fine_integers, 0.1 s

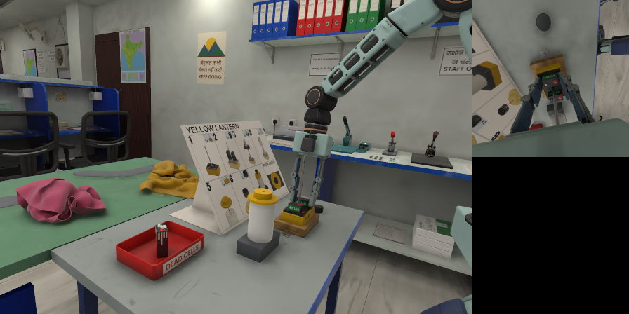R 464 -23 78, 3 20 -98, -99 12 0, 42. Base. Camera 317 721 337, 44 -88 -21, -89 -46 6
46408,-2264,7750,-19779,22329,1948,4243,0,0,0

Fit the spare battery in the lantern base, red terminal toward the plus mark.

46343,-2228,7583,-19795,22335,1934,4971,-5,-2,0
